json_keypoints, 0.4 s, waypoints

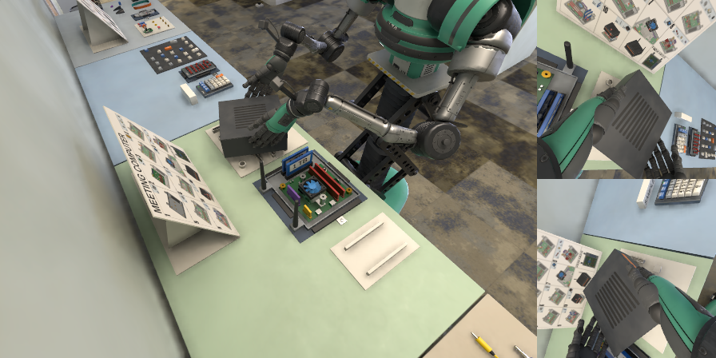R 526 -56 158, 48 81 -35, 45 -56 -70, 30, tips 56 104 74, 27 143 97, 4 154 102, -18 145 98, -40 123 85. L 548 19 153, 5 -94 -33, -63 -29 72, 30, tips 55 -104 74, 27 -144 97, 4 -154 101, -18 -145 97, -40 -125 81. Base. Camera 767 679 703, -19 -59 -79, -93 37 -5
{"right": {"points": [468.7, -153.1, 199.7, 514.6, -42.1, 175.4, 536.9, -70.0, 140.9], "thumb": [55.8, 104.0, 74.3], "index": [26.8, 143.4, 97.1], "middle": [4.3, 153.8, 101.9], "ring": [-17.8, 144.9, 97.7], "little": [-40.2, 122.6, 85.4]}, "left": {"points": [541.9, 132.0, 193.4, 532.1, 11.9, 171.3, 563.4, 26.1, 135.6], "thumb": [55.3, -104.0, 74.3], "index": [26.7, -143.5, 96.6], "middle": [4.3, -153.5, 101.4], "ring": [-17.7, -145.1, 97.4], "little": [-39.9, -125.0, 80.8]}, "base": [0.0, 0.0, 0.000]}

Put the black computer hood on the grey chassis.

{"right": {"points": [449.5, -117.7, 195.5, 519.9, -21.8, 172.2, 531.7, -42.8, 147.1], "thumb": [55.6, 104.2, 74.0], "index": [26.8, 135.4, 105.0], "middle": [4.3, 142.4, 113.3], "ring": [-16.9, 137.6, 104.7], "little": [-39.4, 121.8, 85.9]}, "left": {"points": [581.3, 125.9, 191.5, 544.3, 12.7, 168.7, 567.7, 15.4, 143.5], "thumb": [55.3, -104.3, 74.4], "index": [27.2, -135.7, 104.6], "middle": [4.2, -142.5, 111.9], "ring": [-16.9, -139.2, 104.1], "little": [-39.7, -123.1, 84.8]}}
